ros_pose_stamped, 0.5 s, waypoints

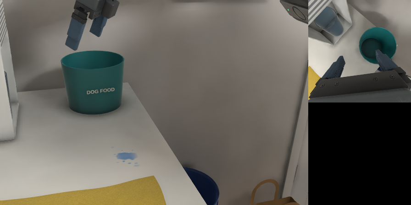R 968 92 1017, 44 -3 -90, 10 -99 8, 94. Camera 438 744 1219, 42 -81 -41, -88 -47 2
pose: {position: {x: 0.9678, y: 0.0925, z: 1.0170}, orientation: {x: 0.972, y: 0.059, z: 0.225, w: 0.028}}
gripper: {position: 0.0940}

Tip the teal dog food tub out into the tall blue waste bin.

finished: true
